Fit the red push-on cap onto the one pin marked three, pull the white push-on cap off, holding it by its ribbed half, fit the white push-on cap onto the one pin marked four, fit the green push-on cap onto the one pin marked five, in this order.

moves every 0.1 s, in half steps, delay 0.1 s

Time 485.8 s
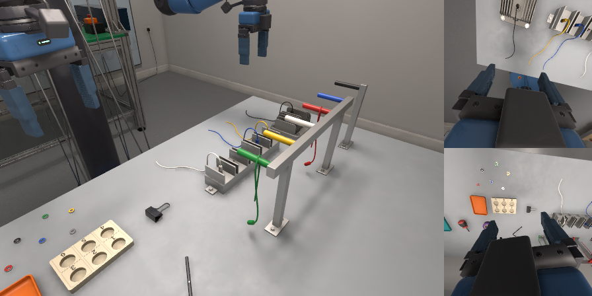C534 R439545342505600498542500591094e384513398 L526552450503600498441500419094e458513492

hold
B501500500
B505500500
R500500500 L500500500 B509500500
B514499500
B518499500
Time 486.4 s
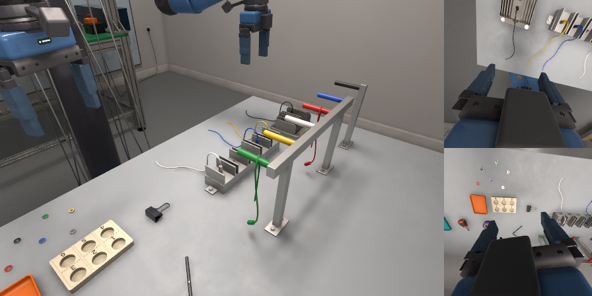C534 R441545341505600497542500591094e387513396 L527552449503600498441500419094e461513490

B522499500
B524499500
B527499500
B529499500
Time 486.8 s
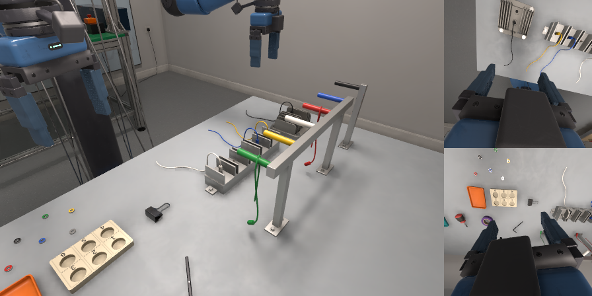C534 R449545334505600498542500591094e395513389 L535552442503600498441500419094e469513483

B531499500
B532499499
B532499499
B532498500
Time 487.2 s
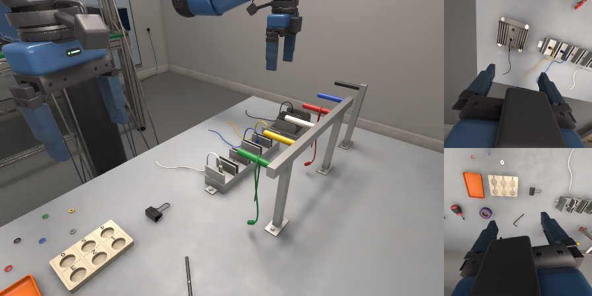C534 R459545325505600498543500591094e405513380 L546552433503600498441500419094e479513474

B531498500
B529499500
B526499500
B524499500
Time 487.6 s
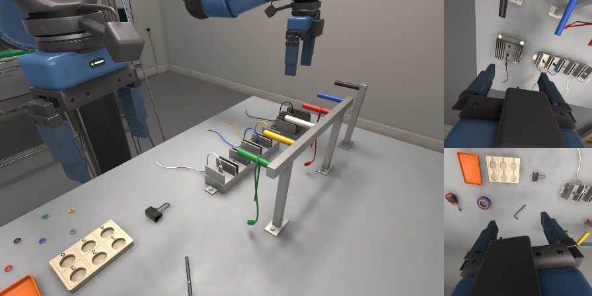C534 R469545316505600498542500591094e415513371 L556552424503600498441500419094e489513465

B521499500
B517500500
B512500500
B508500500
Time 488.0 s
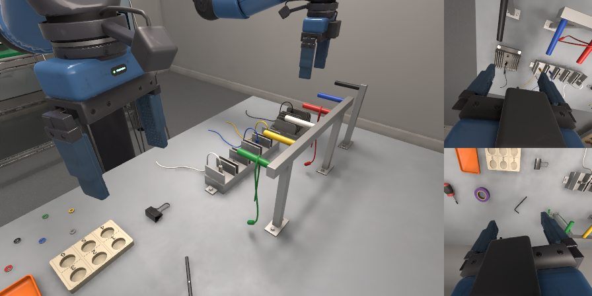C534 R476546310505600498542500591094e421513366 L563552418503600498441500419094e495513460

hold
hold
hold
hold
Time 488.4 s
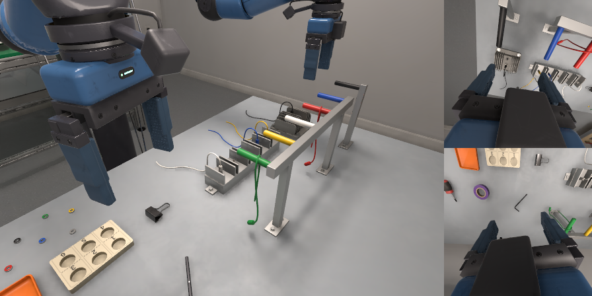C534 R477545310505600498542500591094e422513366 L564552418503600498441500419094e496513459

hold
hold
R501504504498490501460 L486512488504498492460
R500508513497480500460 L468526477508496484460
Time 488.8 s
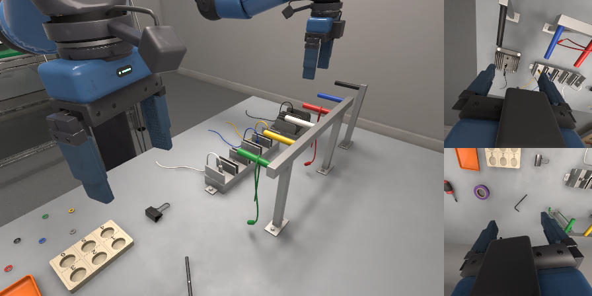C534 R477545310505600497542500591094e422513366 L564552417504600499441501419094e494514459

R497510520494472499460 L454536465509496476460
R500512523493466498500 L449542455507496470500
R500514523493464498460 L450544450505500466460
R500516523494464499460 L457544445505504466460
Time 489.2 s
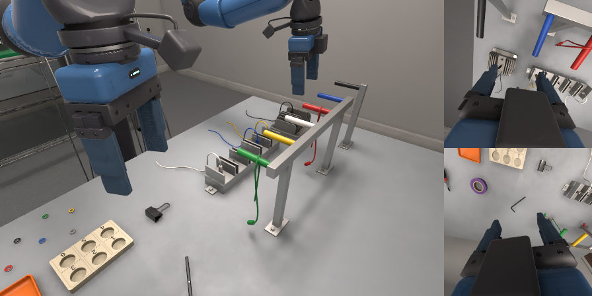C534 R477548314507600495520504598064e419516371 L553561409523597505445518418070e481519460

R502516523493464500473 L463544440502508466460
R504516522493464500500 L467544435498510467473
R502514523493466500500 L469542436496514471500
R501514524493466500500 L473538433494518472500
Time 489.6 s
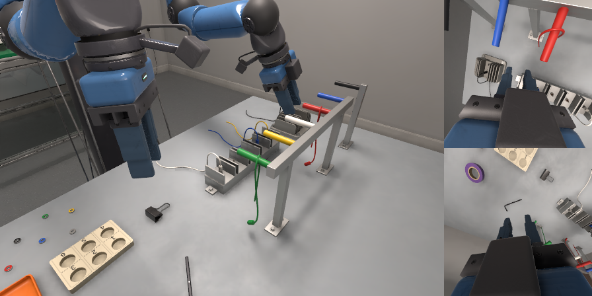C534 R477552319508599491492509599030e416518376 L545571395548588504447532422021e473520460

R499514526493464500500 L477536432492520473500
R500514523493464500500 L481534434490520477500
R501516522493464500500 L487528445491518482500
R502516523493464500500 L491518462493512488500
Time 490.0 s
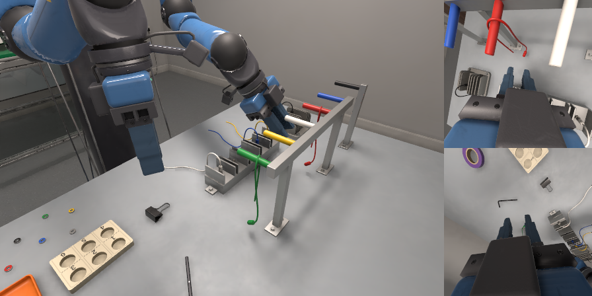C534 R477555324511599488465515592030e412520381 L540579381563577491443539428021e470520457

R502514523491464502500 L497508480496506495500
R501514524491464502500
R501514524493466500500
R500514523491466502500 L500500503
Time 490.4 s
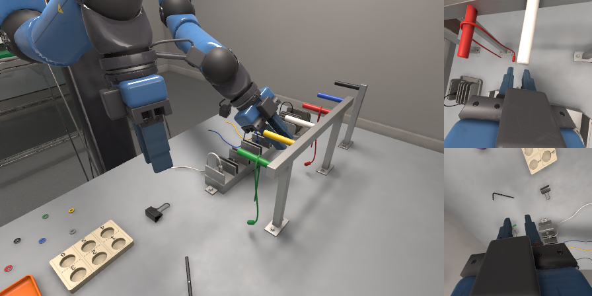C534 R478558329514598485441520578030e408522385 L539581377566574487441540429021e470520456

R501514522492464503500
R502514523492464503500
R501514522491464502500
R500516523491464502500
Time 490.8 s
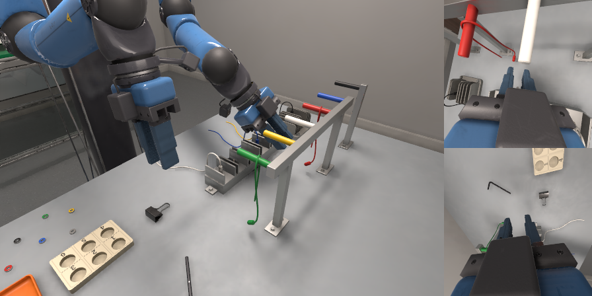C534 R478562334516597483421523558030e404523389 L539581377565574487441539429021e470520456

R501514524491466502500
R501514524490466503500
R502514523490464503500
R501514522491464502500
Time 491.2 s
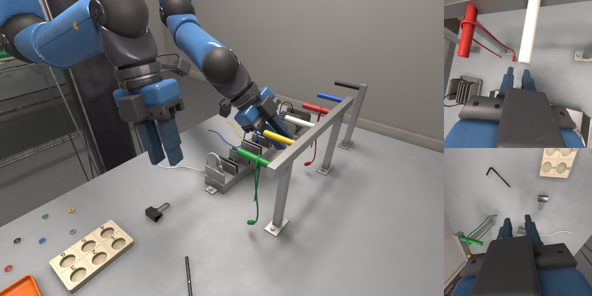C534 R479565340519596480409525532030e400524393 L539581377565574487441539429021e470520456

R501514522491466502500
R501514524490466503500
R501514524490466503500
R502514523490466503500
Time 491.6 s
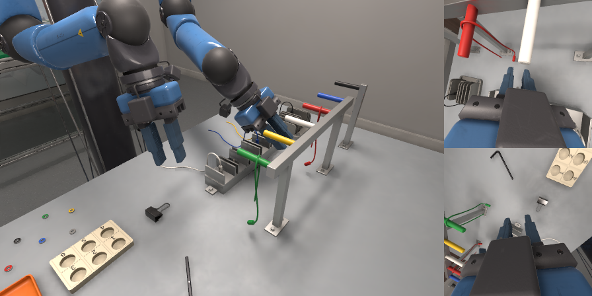C534 R479568345523595479403524504030e396524396 L539581377565574487441539429021e470520456

R501514522490466503500
R500514523490464503500
R500514523488464504500
R502514523488466504500
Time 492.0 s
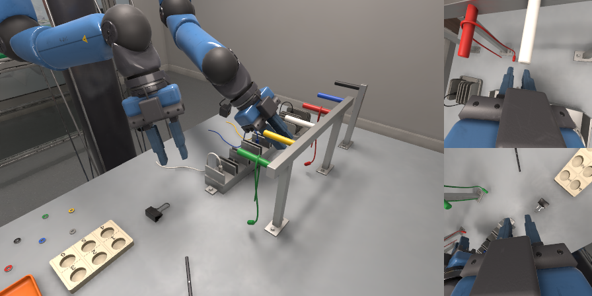C534 R479572350526594478405521476030e392524398 L539581377565574487441539429021e470520456

R502516523490466503500
R501514524488466501500
R501514524487466502500
R500514523488466504500
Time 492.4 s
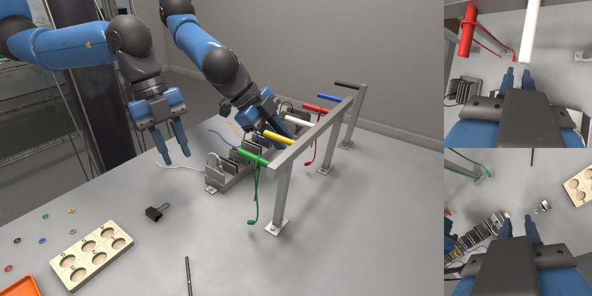C534 R480575355530592476415515450030e388524400 L539581377565574487441539429021e470520456

R502514523488466504500
R502514523487466502500
R502514523487466502500
R501512522488468504500
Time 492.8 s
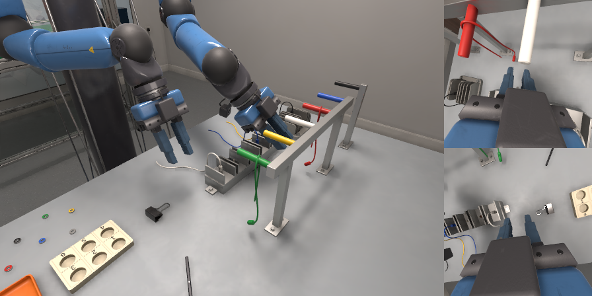C534 R480578360534591475430507428030e384524401 L539581377565574487441539429021e470520456

R500510517490474503500
R500508513494482502500
R500504507497490500500
hold
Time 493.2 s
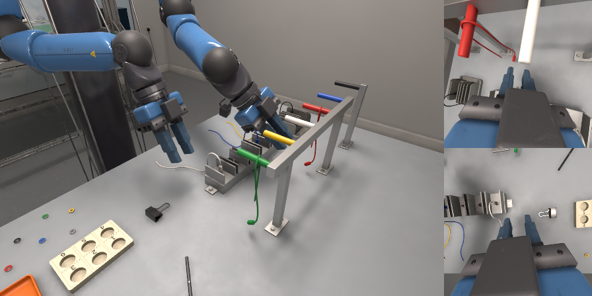C534 R480580364536590476444500417030e382524401 L539581377565574487441539429021e470520456

R500498500500500500500
hold
hold
R500500500
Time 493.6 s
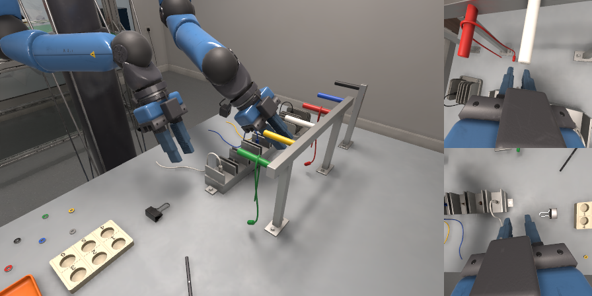C534 R480580364537590476445500417030e382524401 L539581377565574487441539429021e470520456

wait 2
L517520500
L533542498
L543552498502500499500
L546550495
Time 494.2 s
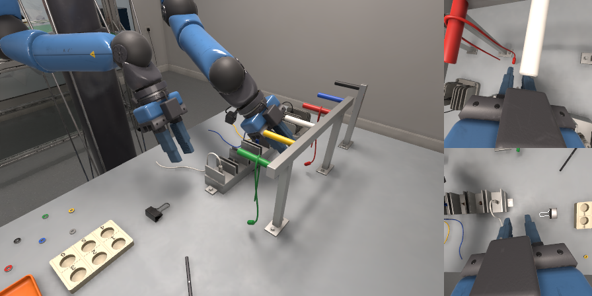C534 R480580364537590476444500417030e382524401 L546588377566574487441540430021e474518451

L544536495503502500500
L536520495
L534510495500500500500
L529506496
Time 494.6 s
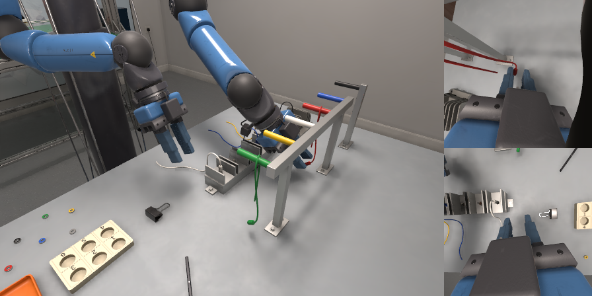C534 R480580364537590476444500417030e382524401 L555594375566574488441541430021e481512443

L518502497
hold
hold
hold
hold
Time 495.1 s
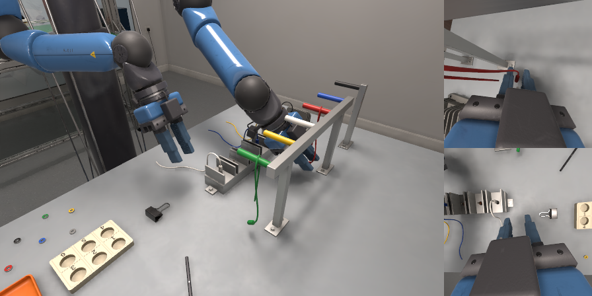C534 R480580364537590476444500417030e382524401 L557595375566574488441541430021e483511442

L500498500500500500479
hold
hold
hold
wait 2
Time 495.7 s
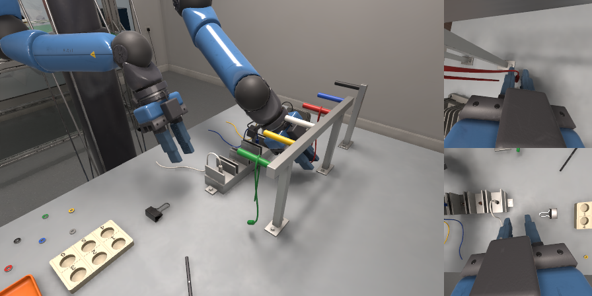C534 R480580364537590476444500417030e382524401 L557595375566574488441541430008e483511442

hold
hold
L487498502
L463492507
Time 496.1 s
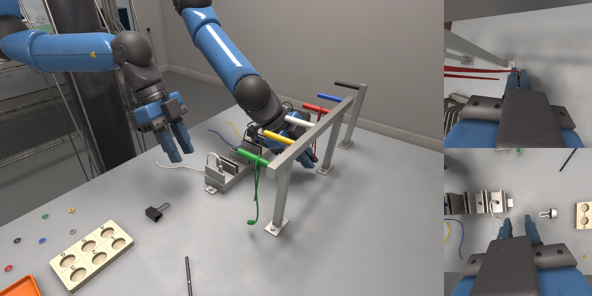C534 R480580364537590476444500417030e382524401 L557594375566574488441541430008e482512442

L448486511494500502500
L447480512482502506500
L451476511473502508500
L456474511469502508500
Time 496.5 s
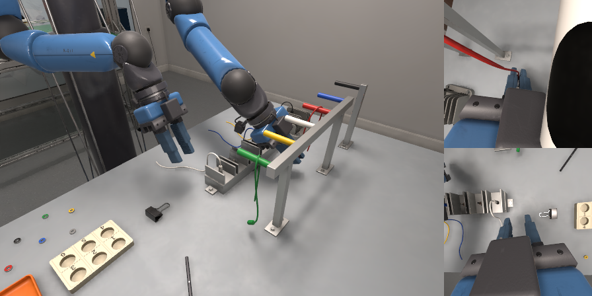C534 R480580363537590476445500417030e382524401 L546591377563575481439532428008e472520457

L459474508468504511500
L460476510468504511500
L454476509472502509500
L446480511475502506500
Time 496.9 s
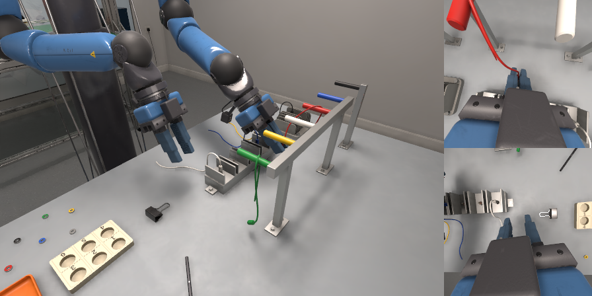C534 R480580364537590476445500417030e382524401 L536586380556573462436510424008e464524472

L440488510484502505500
L440498510
L450508510498500501500
L469516508
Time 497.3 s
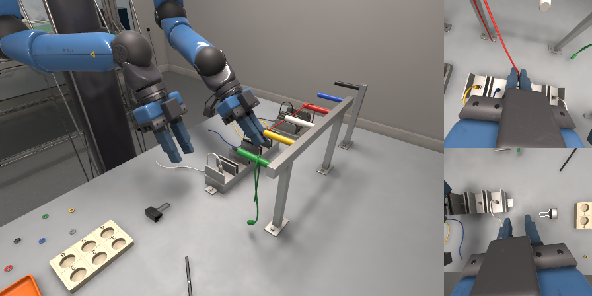C534 R480580364537590476444500417030e382524401 L523584382554571455435501424008e459524480

L486516505
L495508504
hold
hold
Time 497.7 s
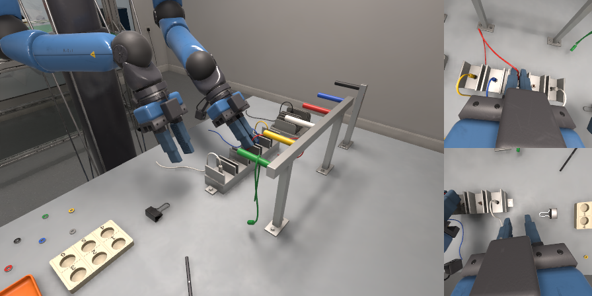C534 R480580364537590476444500417030e382524401 L520586383554571454435500424008e459524482

hold
hold
hold
hold
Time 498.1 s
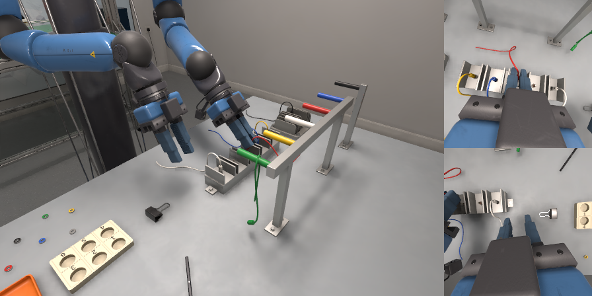C534 R480580364537590476444500417030e382524401 L520586383554571454435500424008e459524482

hold
L500504500
L500508500
L500508500
L498506501
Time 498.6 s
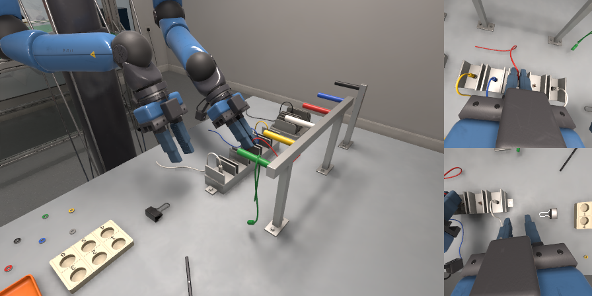C534 R480580364537590476444500417030e382524401 L520587383554571454435500424008e459524481

L495506504
L494506505
L495504504
hold
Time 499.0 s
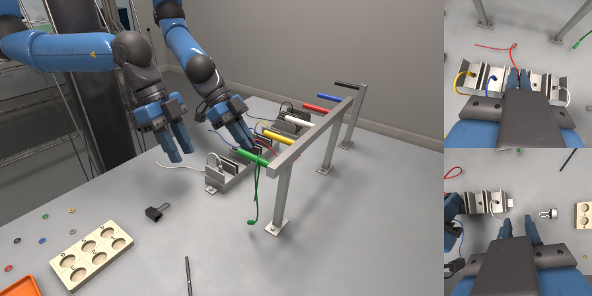C534 R480580364537590476444500417030e382524401 L520588384554570454435500424008e459524482

hold
L496504505505500506500
L495506506510500513500
L495508506514500515500
